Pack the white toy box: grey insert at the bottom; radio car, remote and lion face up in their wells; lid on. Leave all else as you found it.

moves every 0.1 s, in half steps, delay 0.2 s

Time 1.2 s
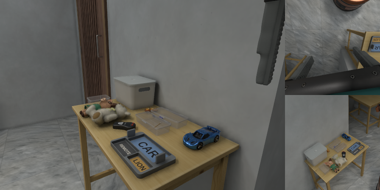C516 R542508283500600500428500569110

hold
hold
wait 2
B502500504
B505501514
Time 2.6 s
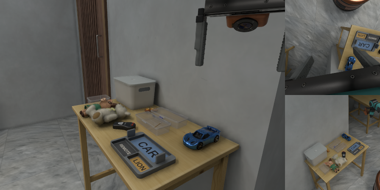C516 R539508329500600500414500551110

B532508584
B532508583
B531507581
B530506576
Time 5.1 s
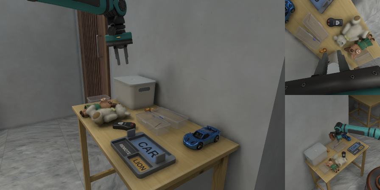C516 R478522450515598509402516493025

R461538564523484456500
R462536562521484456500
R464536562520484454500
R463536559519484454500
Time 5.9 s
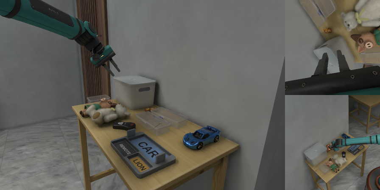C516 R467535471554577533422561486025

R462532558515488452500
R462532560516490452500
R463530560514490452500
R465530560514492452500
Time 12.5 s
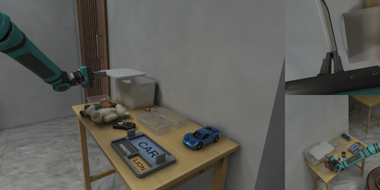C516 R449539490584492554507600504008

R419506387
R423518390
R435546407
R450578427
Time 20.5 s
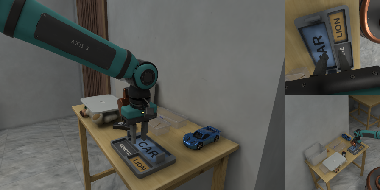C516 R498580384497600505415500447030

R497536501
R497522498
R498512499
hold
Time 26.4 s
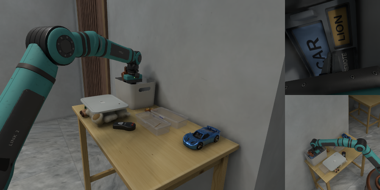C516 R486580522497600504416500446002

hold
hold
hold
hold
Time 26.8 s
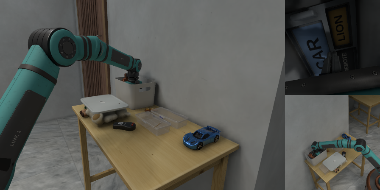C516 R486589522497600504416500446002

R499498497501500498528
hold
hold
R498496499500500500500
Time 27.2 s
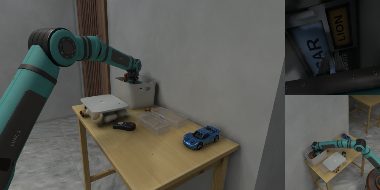C516 R486589522497600505416500446023

R498496499
hold
hold
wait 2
R499468497500500500540
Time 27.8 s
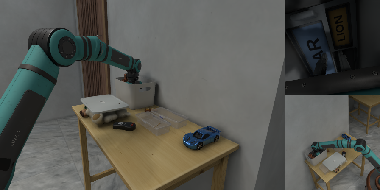C516 R486589522498600505416500446030

R502438497500502500540
R511402490500506500540
R520382480500512500522
R531370465500520500500
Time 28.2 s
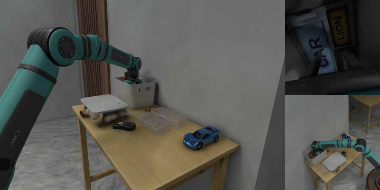C516 R486584522497600505416500446075

R536368452500526500500
R540372438500532500500
R544380426500536500500
R547392411500538500500
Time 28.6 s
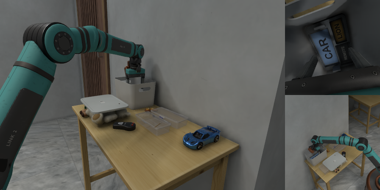C516 R490566517498600505411500455086

R548408399500540500500
R554430385500544500500
R558454375500544500500
R563474371500546500500
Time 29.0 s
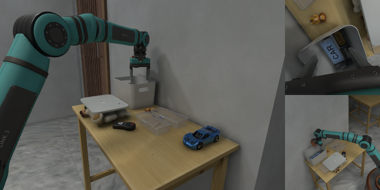C516 R498550504499600505403500474086

R563490367500544500500
R565500368500544500500
R565506365500544500500
R565510367502544500500
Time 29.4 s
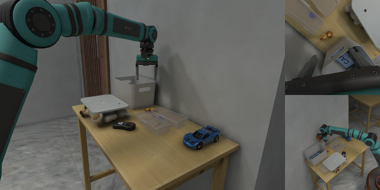C516 R508546484499600506400500498086

R563512367502544500500
R563512367502544502500
R564514368500544502500
R566516368500544502500
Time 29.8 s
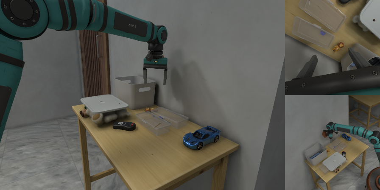C516 R518548464500600507402499522086

R568516369500544500500
R568516369500544500500
R570516369500544500500
R572518371500544500500
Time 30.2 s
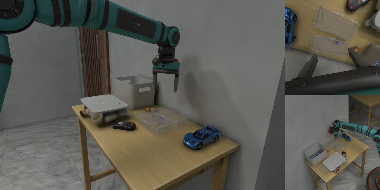C516 R528551444501600508410497544086

R573520374501544502500
R575524376501544502500
R575530378501542502500
R577540384501540502500
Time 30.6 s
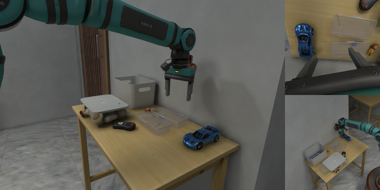C516 R540554424502600508423496564086

R573550394501538501500
R567562415500532500500
R554570438500526500500
R535572463
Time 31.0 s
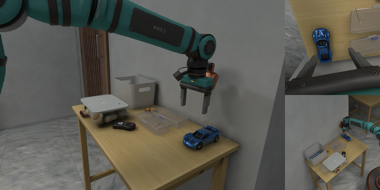C516 R552560407502600509439495579086

R520566482
R507548493
hold
hold
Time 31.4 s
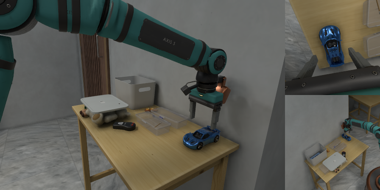C516 R558572401503600508446494584086

hold
hold
R494514501501502498500
R493532503
R492552505
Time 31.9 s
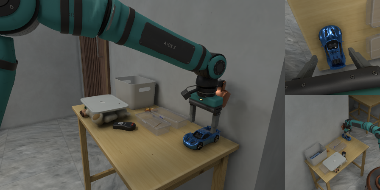C516 R558574401503600508446495584086

R495560504
R498558503
R499548502
R500532500
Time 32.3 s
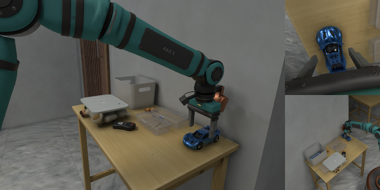C516 R557580402503600508447495584086

R500516500
hold
hold
hold
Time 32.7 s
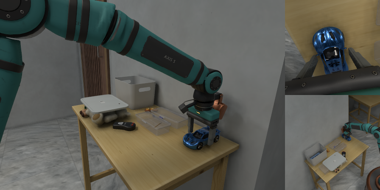C516 R557587402503600508447495584086

R498496499500500500470
hold
hold
hold
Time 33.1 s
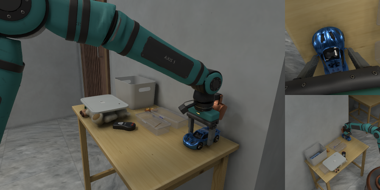C516 R557587402503600508447495584071

hold
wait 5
R497470498
R494444498
R482418510500506500500
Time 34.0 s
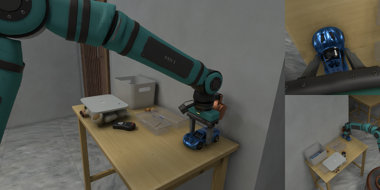C516 R557587402503600508447495584069

R468406525500512500500
R450408549500520500500
R438410572500528500500
R429420593502532501500
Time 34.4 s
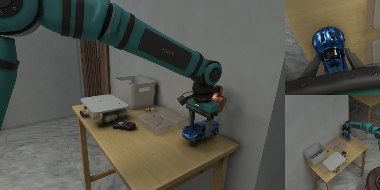C516 R555578404503600508449495586069

R425430605501536503500
R424438613501538503500
R425444616501540503500
R426448618502540501500
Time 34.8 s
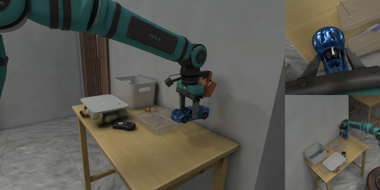C516 R546566416504600507463495593069

R426450620502540501500
R428452621502540500500
R430454624502540500500
R431454625502540500500
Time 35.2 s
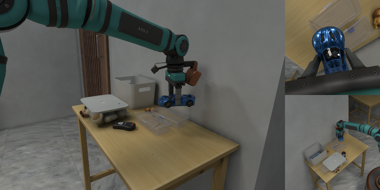C516 R535558435505600507483494598069

R432454626502540502500
R433456626502540502500
R434458625502540502500
R435458625502540500500
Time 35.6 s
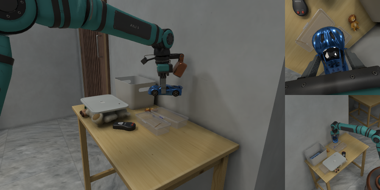C516 R524551454506600506505494600069

R435460626502540500500
R436462628504540499500
R433466628504540501500
R433470630504542501500
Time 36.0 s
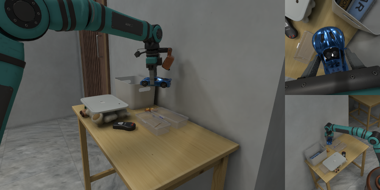C516 R514545474507600505526493596069

R433474630503542501500
R435480631503542501500
R436486631503542501500
R439500626503542501500
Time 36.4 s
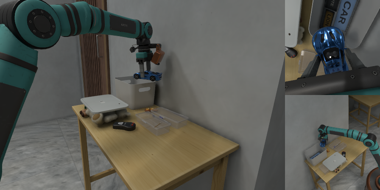C516 R505541494508600505547492588069

R445516618503542501500
R456540600503540500500
R468564581503536500500
R482592562503534500500
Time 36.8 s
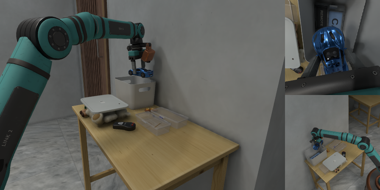C516 R495541514509600504566491575069

R493614546503530500500
R503628531503526500500
R507630521503520500500
R506614512
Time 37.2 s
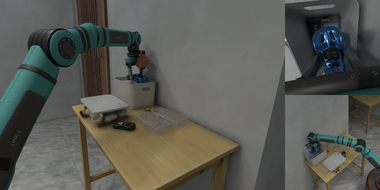C516 R492553525509600503579491561069

R504592505
R500558500
hold
R498508496
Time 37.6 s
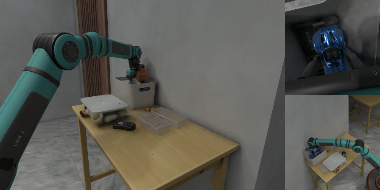C516 R493572529510599503584490554069

hold
hold
hold
R500508500497500498500
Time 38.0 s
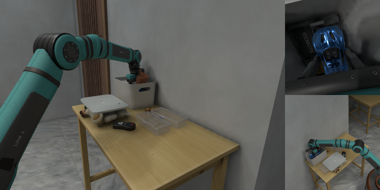C516 R493576528510599504584490554069

R500518500496500495500
R499530502
R497534501498500496500
R498532499
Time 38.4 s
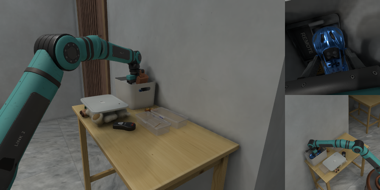C516 R493578529511599502584490554069

R499528497498500499500
R499520497
hold
hold
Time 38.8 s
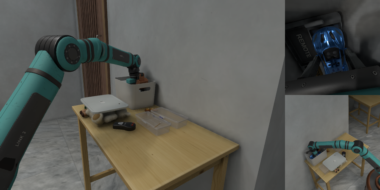C516 R493584529512599501583489554069

hold
hold
R498498499502500501510
R498498499502500501506
R498498499
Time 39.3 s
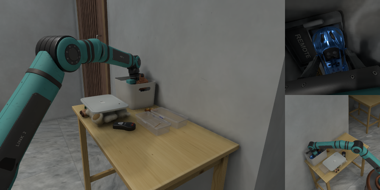C516 R493585529512599500583490554069

hold
hold
hold
R497470498
R499440494
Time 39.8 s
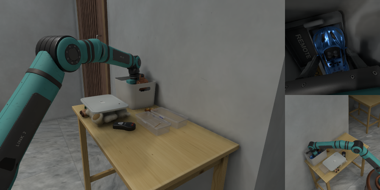C516 R493585529512599501583490554075

R498406482500504500500
R500386464500508500500
R502380442502514501500
R505380425503520502500
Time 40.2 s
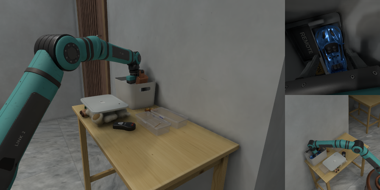C516 R493577528511599501584490554075

R507386408502524504500
R505394397502526504500
R503404386502528505500
R498418379502530505500
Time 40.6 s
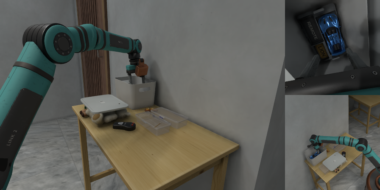C516 R494559517510599501589490545075

R492438368502532505500
R485460361502532505500
R478484358501532504500
R475502355501530504500
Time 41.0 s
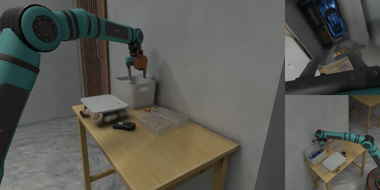C516 R494547498508600501595492530075

R473516358501530504500
R469526357501530504500
R470534360499530504500
R468540361499530506500
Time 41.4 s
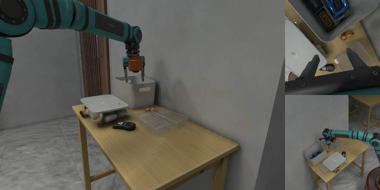C516 R491548476506600501599494514075

R468546363500528506500
R469552365500528506500
R469560370500526504500
R471570379498524504500
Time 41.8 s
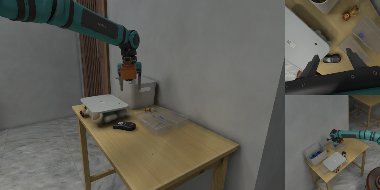C516 R486554455503600501600497498075

R474582398498522502500
R479590420498516502500
R485588450500512502500
R490578473
